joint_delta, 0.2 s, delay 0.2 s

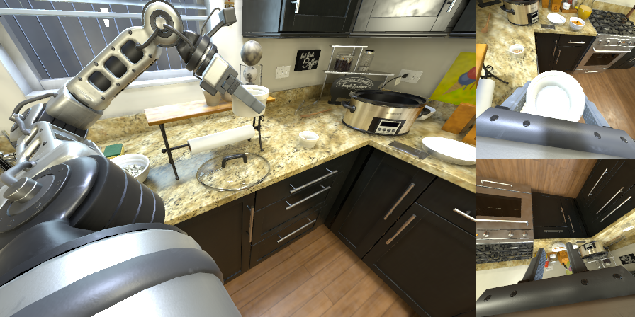R joints 2 78 37 130 89 -86 20, 390 -340 284, 68 20 -71, -27 96 0, 40. L joints 112 104 -75 123 -69 73 -4, 365 362 315, 68 -36 -64, -47 -88 0, 86. Torso joints 464. Base. Head 52 36. Camera 94 69 438, 50 64 -59, 79 -62 0

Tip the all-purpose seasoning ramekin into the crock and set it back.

R500500500500500499500500 L520630563427563626376486 B500500500
